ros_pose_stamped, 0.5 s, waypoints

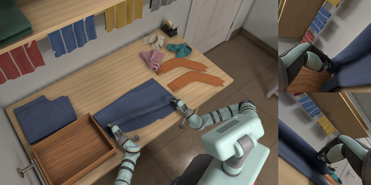R 487 -301 852, 86 -20 -47, 46 -11 88, 0, tips 15 29 104, 18 41 105, 4 37 105. L 664 65 849, 82 -7 -56, -56 5 -83, 2, tips 12 -28 104, 18 -42 105, 3 -42 106. Base. Camera 178 421 2052, 35 -44 -83, -77 -63 2
right_pose: {position: {x: 0.4866, y: -0.3010, z: 0.8523}, orientation: {x: 0.671, y: 0.535, z: 0.319, w: 0.402}}
right_gripper: {position: 0.0000}
right_thumb: {thumb_x: 0.0146, thumb_y: 0.0291, thumb_z: 0.1044}
right_index: {index_x: 0.0183, index_y: 0.0411, index_z: 0.1051}
right_middle: {middle_x: 0.0036, middle_y: 0.0370, middle_z: 0.1048}
left_pose: {position: {x: 0.6638, y: 0.0647, z: 0.8492}, orientation: {x: -0.598, y: 0.650, z: -0.345, w: 0.317}}
left_gripper: {position: 0.0015}
left_thumb: {thumb_x: 0.0115, thumb_y: -0.0276, thumb_z: 0.1043}
left_index: {index_x: 0.0184, index_y: -0.0419, index_z: 0.1054}
left_middle: {middle_x: 0.0031, middle_y: -0.0415, middle_z: 0.1064}
base: {forward: 0.0000, left: 0.0000, turn_left: 0.000}

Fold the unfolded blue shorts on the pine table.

right_pose: {position: {x: 0.4761, y: -0.2996, z: 0.8495}, orientation: {x: 0.657, y: 0.529, z: 0.336, w: 0.420}}
right_thumb: {thumb_x: 0.0174, thumb_y: 0.0636, thumb_z: 0.0856}
right_index: {index_x: 0.0143, index_y: 0.0187, index_z: 0.0919}
right_middle: {middle_x: 0.0048, middle_y: 0.0266, middle_z: 0.0980}
left_pose: {position: {x: 0.6582, y: 0.0658, z: 0.8446}, orientation: {x: -0.598, y: 0.650, z: -0.345, w: 0.318}}
left_gripper: {position: 0.0000}
left_thumb: {thumb_x: 0.0174, thumb_y: -0.0627, thumb_z: 0.0863}
left_index: {index_x: 0.0144, index_y: -0.0165, index_z: 0.0903}
left_middle: {middle_x: 0.0048, middle_y: -0.0287, middle_z: 0.0985}
base: {forward: 0.0002, left: 0.0000, turn_left: 0.000}
